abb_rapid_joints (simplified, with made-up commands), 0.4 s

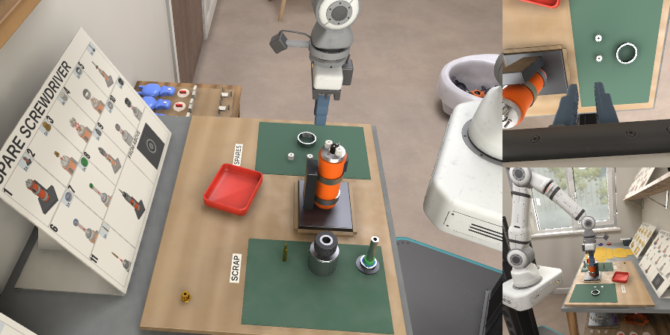R joints -29 10 127 0 43 6, 400 186 160, 0 0 -100, 38 -93 0, 20. Torso joints 450. Camera 201 911 734, 31 -65 -70, -90 -43 1
MoveAbsJ [-28.7,10.0,126.8,0.1,43.1,6.5], v10, fine, tool0;
g_MoveTo 19.8;
Set_torso [449.7];

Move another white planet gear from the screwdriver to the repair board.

MoveAbsJ [-39.5,6.7,121.5,0.4,51.7,55.5], v300, fine, tool0;
